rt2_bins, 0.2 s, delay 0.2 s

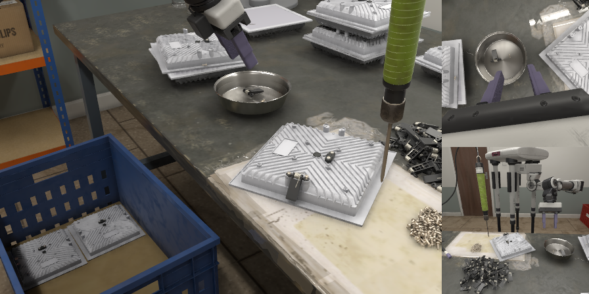R 682 -375 128, 34 -34 -88, -72 -69 -1, 45. Camera -71 -542 417, 82 23 -52, 25 -97 -3

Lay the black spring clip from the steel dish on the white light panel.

0 146 129 115 128 127 129 150
